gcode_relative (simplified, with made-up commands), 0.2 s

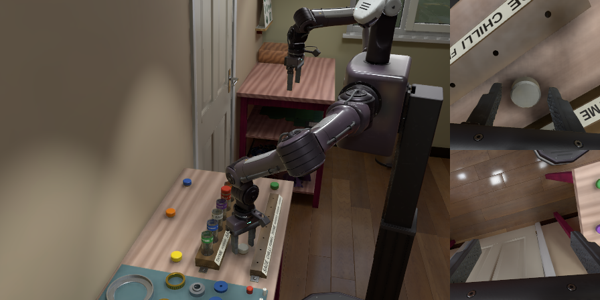R 397 -320 366, 0 0 -100, 0 100 0, 110. L 340 372 25, 0 0 -100, 49 87 0, 56. Base. Camera -45 1392 912, 36 -82 -44, -91 -41 1

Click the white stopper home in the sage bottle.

T2 G91 G1 X-0.1 Y-0.4 Z-0.7 A0.0 B0.0 C0.0 S15.9
